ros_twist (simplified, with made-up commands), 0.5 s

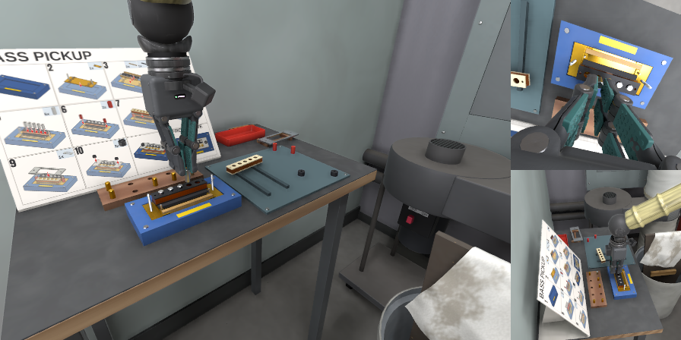R 821 -325 82, 0 -1 -100, 25 97 -1, 8. Camera 455 -71 274, 55 -71 -44, -79 -62 1

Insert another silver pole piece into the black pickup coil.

twist: {linear: {x: 0.000, y: -0.004, z: -0.009}, angular: {x: 0.00, y: 0.00, z: 0.00}}
gripper: {position: 0.000}
